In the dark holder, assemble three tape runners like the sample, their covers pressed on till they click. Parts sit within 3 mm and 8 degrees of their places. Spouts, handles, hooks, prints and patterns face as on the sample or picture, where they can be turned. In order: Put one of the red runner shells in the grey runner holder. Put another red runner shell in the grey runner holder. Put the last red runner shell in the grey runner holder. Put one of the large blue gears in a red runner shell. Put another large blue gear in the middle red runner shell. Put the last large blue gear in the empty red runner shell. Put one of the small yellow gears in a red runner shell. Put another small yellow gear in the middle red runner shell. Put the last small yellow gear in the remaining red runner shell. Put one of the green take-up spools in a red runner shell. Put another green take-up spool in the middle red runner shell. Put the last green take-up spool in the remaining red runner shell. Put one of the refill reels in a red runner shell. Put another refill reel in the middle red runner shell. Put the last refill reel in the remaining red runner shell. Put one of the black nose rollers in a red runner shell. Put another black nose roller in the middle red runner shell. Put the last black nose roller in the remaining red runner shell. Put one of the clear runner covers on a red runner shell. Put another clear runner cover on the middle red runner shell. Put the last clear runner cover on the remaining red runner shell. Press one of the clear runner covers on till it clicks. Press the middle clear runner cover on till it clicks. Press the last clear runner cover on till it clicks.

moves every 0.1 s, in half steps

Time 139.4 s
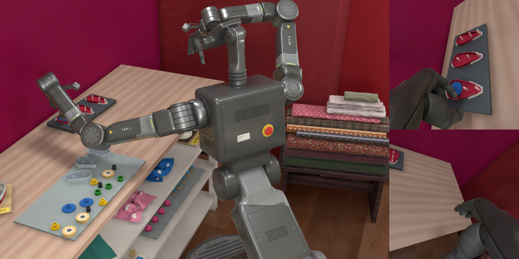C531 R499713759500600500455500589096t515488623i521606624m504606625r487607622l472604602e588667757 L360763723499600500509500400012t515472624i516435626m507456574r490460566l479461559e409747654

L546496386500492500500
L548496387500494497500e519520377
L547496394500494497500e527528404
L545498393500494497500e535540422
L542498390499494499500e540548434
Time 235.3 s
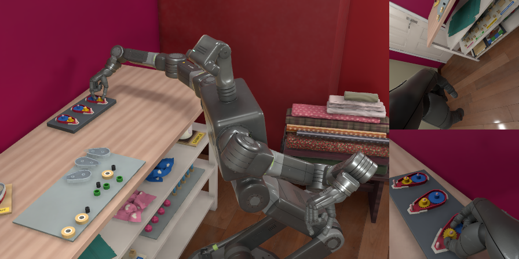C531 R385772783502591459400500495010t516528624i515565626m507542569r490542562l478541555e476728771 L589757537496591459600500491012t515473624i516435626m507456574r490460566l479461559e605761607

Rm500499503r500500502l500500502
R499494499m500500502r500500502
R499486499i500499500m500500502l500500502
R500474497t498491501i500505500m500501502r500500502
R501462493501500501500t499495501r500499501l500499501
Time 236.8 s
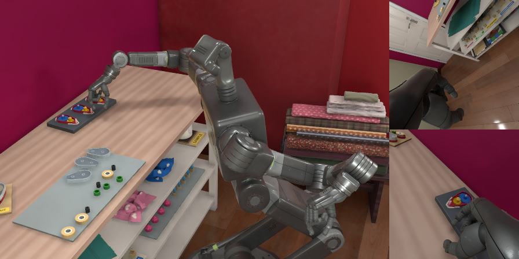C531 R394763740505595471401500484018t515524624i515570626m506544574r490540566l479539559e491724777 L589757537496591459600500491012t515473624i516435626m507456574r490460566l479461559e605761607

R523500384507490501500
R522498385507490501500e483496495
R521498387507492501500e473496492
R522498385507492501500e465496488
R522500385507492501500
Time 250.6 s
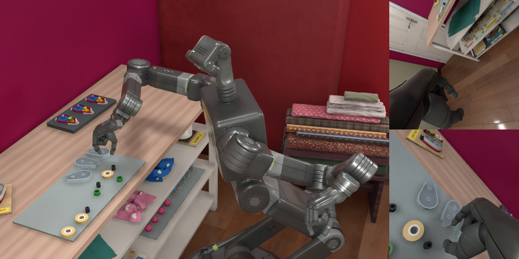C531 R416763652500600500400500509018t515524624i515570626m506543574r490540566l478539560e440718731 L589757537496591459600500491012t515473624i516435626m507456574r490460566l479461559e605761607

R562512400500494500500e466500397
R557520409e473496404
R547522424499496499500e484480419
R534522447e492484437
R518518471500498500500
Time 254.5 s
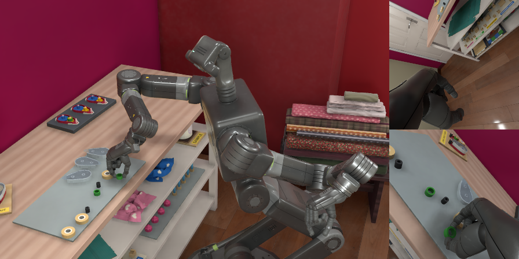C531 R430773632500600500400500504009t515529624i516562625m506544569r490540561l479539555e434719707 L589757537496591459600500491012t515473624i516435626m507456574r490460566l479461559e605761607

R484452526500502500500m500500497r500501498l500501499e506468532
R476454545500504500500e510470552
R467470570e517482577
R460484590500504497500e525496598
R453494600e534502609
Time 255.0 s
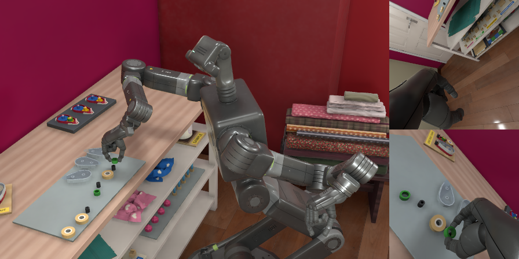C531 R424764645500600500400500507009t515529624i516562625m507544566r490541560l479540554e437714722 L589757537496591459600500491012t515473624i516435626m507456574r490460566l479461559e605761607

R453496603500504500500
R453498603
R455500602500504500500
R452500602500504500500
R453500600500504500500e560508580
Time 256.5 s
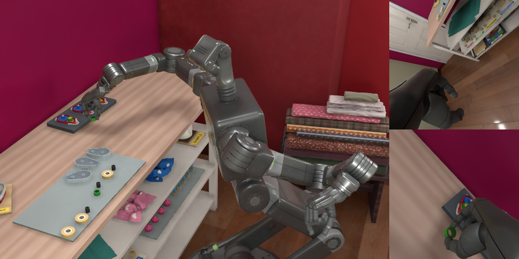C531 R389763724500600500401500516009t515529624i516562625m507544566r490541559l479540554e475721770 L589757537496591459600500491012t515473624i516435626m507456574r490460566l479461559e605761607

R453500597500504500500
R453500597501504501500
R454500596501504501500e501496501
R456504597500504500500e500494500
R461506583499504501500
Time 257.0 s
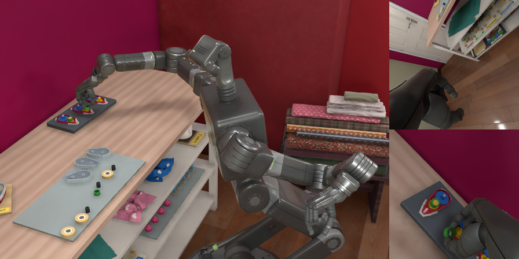C531 R378764750501600500402501520009t515529624i516562625m507544566r490541559l479540554e476721771 L589757537496591459600500491012t515473624i516435626m507456574r490460566l479461559e605761607

R468508565501504501500
R480504541
R490502520501502501500
R496500504
hold
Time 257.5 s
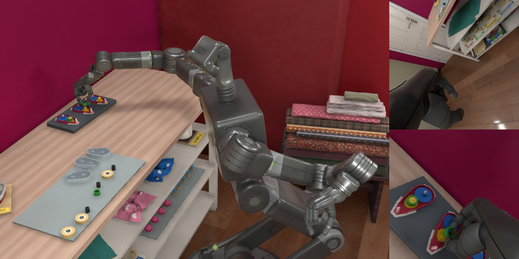C531 R374765760500600500402500522009t515529624i516562625m507544566r490541559l479540554e475721770 L589757537496591459600500491012t515473624i516435626m507456574r490460566l479461559e605761606

R497500497
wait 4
R500498494
hold
hold
hold
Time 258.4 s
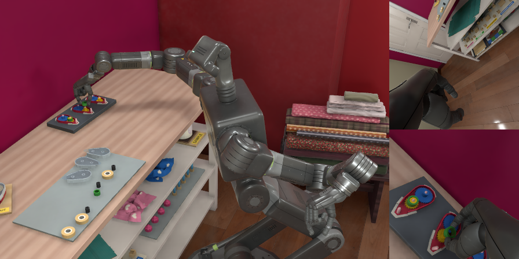C531 R374766759500600500402500522009t515529624i516562625m507544566r490541559l479540554e475721770 L589757537496591459600500491012t515473624i516435626m507456574r490460566l479461559e605761606

R499504499
R499510499
R499514499
R499514499
R499512499
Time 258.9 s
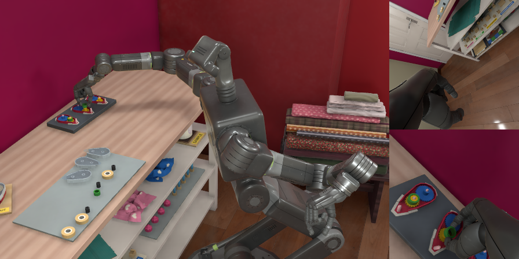C531 R374768760500600500402500522009t515529624i516562625m507544566r490541559l479540554e475722770 L589757537496591459600500491012t515473624i516435626m507456574r490460566l479461559e605761606

R499510499
R499512499
R499514499
R497512497
R498508496t502506499i501495499r500501499l500501499
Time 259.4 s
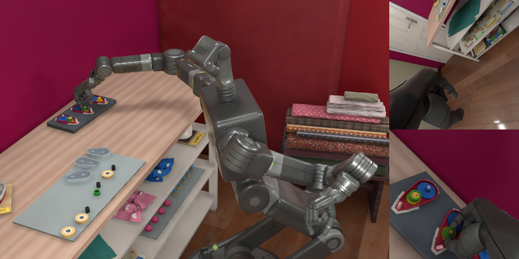C531 R374772760500600500402500522009t515529624i516562625m507544566r490541559l479540554e475723770 L589757537496591459600500491012t515473624i516435626m507456574r490460566l479461559e605761606

hold
hold
R499500499
hold
hold
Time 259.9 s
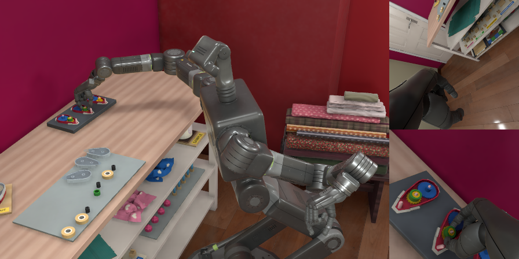C531 R374772760500600500402500522009t516529624i516563626m507544566r490542559l478541553e475723770 L589757537496591459600500491012t515473624i516435626m507456574r490460566l479461559e605761606

hold
Rt500503499i500497499
Rt499500500i500499500
Rt500499500i500501500
Rt500498500i500502500
Rt500498500i500503500
Rt500497500i500503500
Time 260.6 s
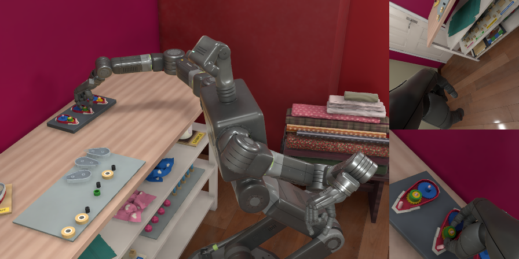C531 R374772759500600500402500522012t516527624i516565626m506544566r490542559l478541553e475723770 L589757537496591459600500491012t515473624i516435626m507456574r490460566l479461559e605761606

Rt500497500i500503500
Rt500497500i500503500
R499494499t500499500
R499484499
R498472496t499497500i499503500m500500503r500500502l500500502
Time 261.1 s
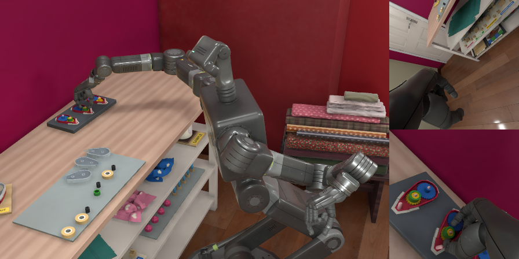C531 R374770760500600500402500522016t516525624i516569626m506544566r490542559l478541553e475723770 L589757537496591459600500491012t515473624i516435626m507456574r490460566l479461559e605761606

R501462493t499498500i499502500m500500505r500499505
R505462480t499500500m500500506l501498503
R508466461m500500505r500499504l501498503
R514478437m500500502l500498503
R519490413m500500502r500500502l500500502
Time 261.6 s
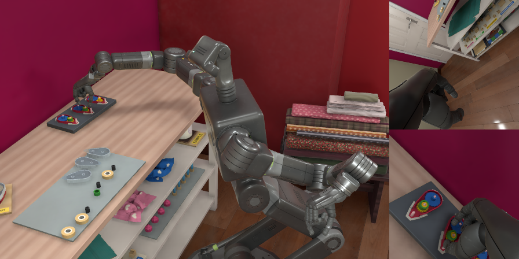C531 R376763750499600500402499522018t515524624i515571626m507543573r490540565l479539558e475721770 L589757537496591459600500491012t515473624i516435626m507456574r490460566l479461559e605761606

R524498398l500500502e490492493
R526500389e487490491
R528498388i500499499
R529500389
R526500389i500499500
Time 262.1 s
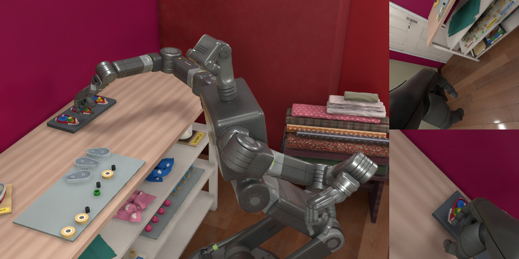C531 R383763723499600500402499522017t515524624i515570625m507543574r490540566l479539560e470720767 L589757537496591459600500491012t515473624i516435626m507456574r490460566l479461559e605761607

R528500388e460492472
R528500388500500497500e456488466
R529498389e454488461
R528496388e449488452
R528502388e446492446
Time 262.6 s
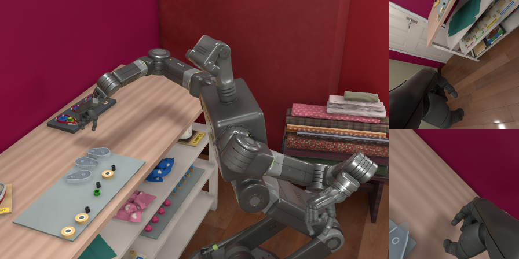C531 R391763695500600500402500522017t515524624i515570625m507543574r490540566l479539560e459718758 L589757537496591459600500491012t515473624i516435626m507456574r490460566l479461559e605761607

R528500388e446492441
R526500389e445492432
R526498389e448488426
R526500389
R528500391
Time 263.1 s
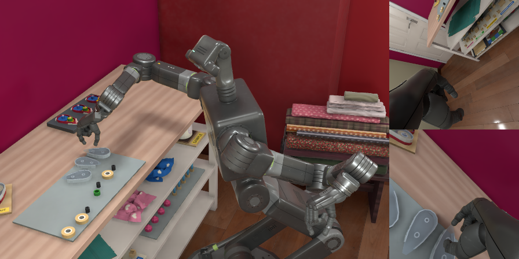C531 R398763667500600500402500522017t515524624i515570625m507543574r490540566l479539560e445715740 L589757537496591459600500491012t515473624i516435626m507456574r490460566l479461559e605761607

R528500391
R528500391e462492404
R528500388e468490398
R526500389e474492397
R527502392e480500396
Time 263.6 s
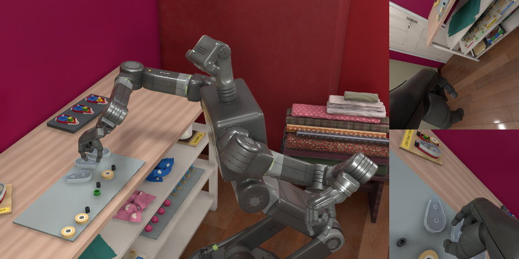C531 R405763639500600500402500522017t515524624i515570625m507543574r490540566l479539560e436714715 L589757537496591459600500491012t515473624i516435626m507456574r490460566l479461559e605761607

R528508391e487502392
R527514395e494506393
R524518401e500508401
R520524418e504514418
R514524443e505512440
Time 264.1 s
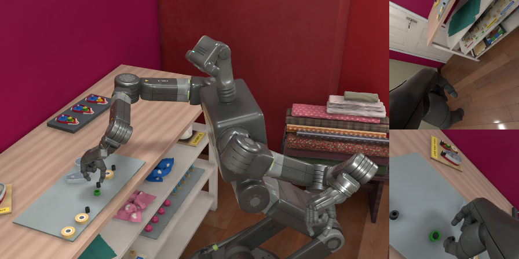C531 R412767614501600500402500522017t515524624i515570625m507543574r490540566l479539560e434716690 L589757537496591459600500491012t515473624i516435626m507456574r490460566l479461559e605761607

R507518468
R501510487
R499504499
hold
R499500501
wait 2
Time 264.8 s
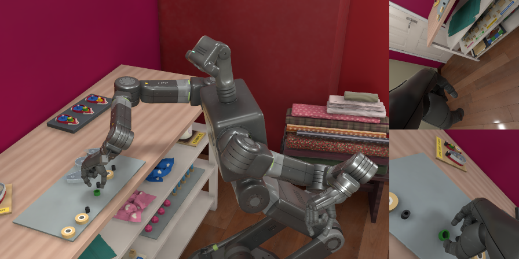C531 R412769611500600500402500522017t515524624i515570625m507543574r490540566l479539560e435717685 L589757537496591459600500491012t515473624i516435626m507456574r490460566l479461559e605761607

hold
R497500503
R497500506
hold
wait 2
R499506501
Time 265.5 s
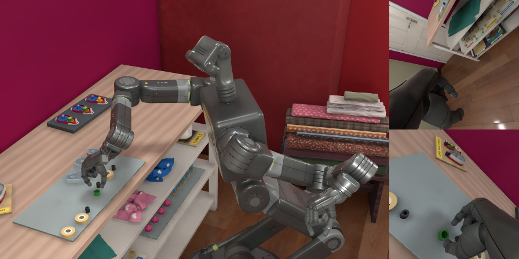C531 R412769612500600500402500522017t515524624i515570625m507543574r490540566l479539560e434717686 L589757537496591459600500491012t515473624i516435626m507456574r490460566l479461559e605761607

R497514503
R497522503
R497526503
R499526501
R499522501
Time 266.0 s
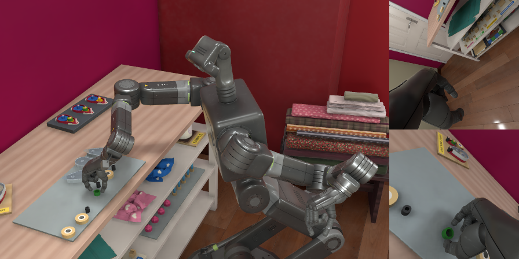C531 R412775612500600500402500522017t515524624i515570625m507543574r490540566l479539560e434720686 L589757537496591459600500491012t515473624i516435626m507456574r490460566l479461559e605761607

R499516501
R499510501
hold
hold
Rt500502500i500497500
Rt500504500i500495500
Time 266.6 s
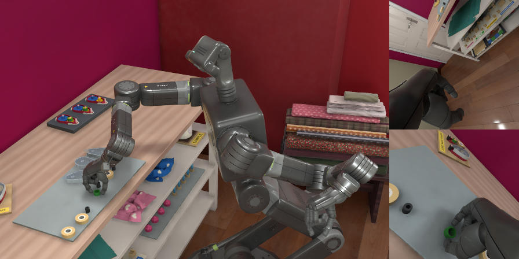C531 R413776612500600500402500522016t515525624i515569626m507543574r490540566l479539560e434721686 L589757537496591459600500491012t515473624i516435626m507456574r490460566l479461559e605761607

Rt500504500i500494500
Rt500504500i500493499
Rt500504500i501492499
Ri501493500
Rt500501499i501497499
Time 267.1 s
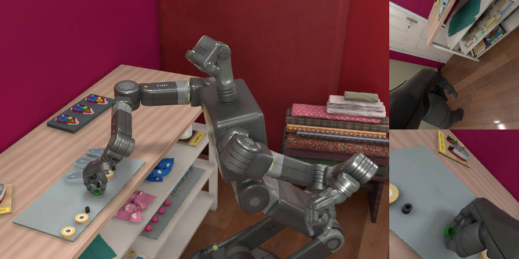C531 R412776612500600500402500522009t515529624i515564626m507543574r490540566l479539560e434721686 L589757537496591459600500491012t515473624i516435626m507456574r490460566l479461559e605761607

Rt500504499i501494498m500500497r500500498l500501498
R497500500r500500497l501500497
R497490500t500506499i500494499m500500497l501500497
R497480503m500500497r500500497l500500498
R497464506t501506499m500500497r500500497l500500498
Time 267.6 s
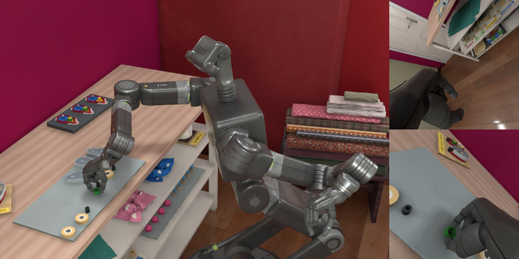C531 R413774612500600500402500522009t515529624i515563626m507544570r490540562l479539556e434721686 L589757537496591459600500491012t515473624i516435626m507456574r490460566l479461559e605761607

R496454513500502500500m500500497l500501498
R493450532500504500500e499468526
R489454554500506500500m500501498r499501498l500501499e497470548
R483468582500508500500e497478572
R480484603500508500500
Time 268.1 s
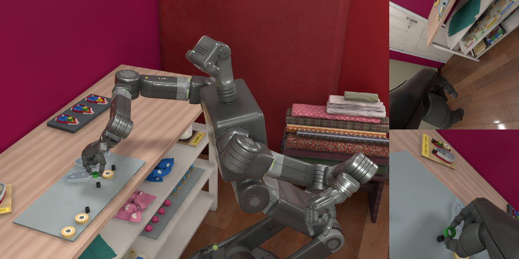C531 R410764625500600500403500526009t515529624i515563626m507545567r490541559l478541554e434714695 L589757537496591459600500491012t515473624i516435626m507456574r490460566l479461559e605761607

R479494616500508500500
R480498619501508499500
R478500617501508499500e517502607
R478500617501508499500e526498606
R480500619500508500500e534500609
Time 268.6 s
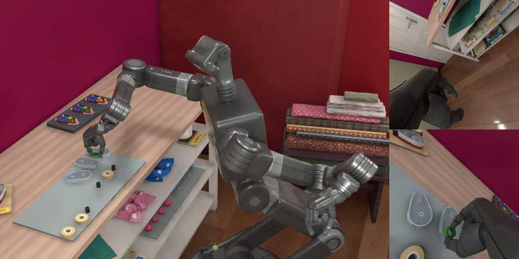C531 R406763655500600500406500533009t515529624i515563626m507545567r490541559l478541554e437715722 L589757537496591459600500491012t515473624i516435626m507456574r490460566l479461559e605761607

R480500619500508500500e541502607
R478502617501508499500e545506597
R477500616501508499500e550506591
R478498617500508500500e557510589
R479500616500508500500e560510580
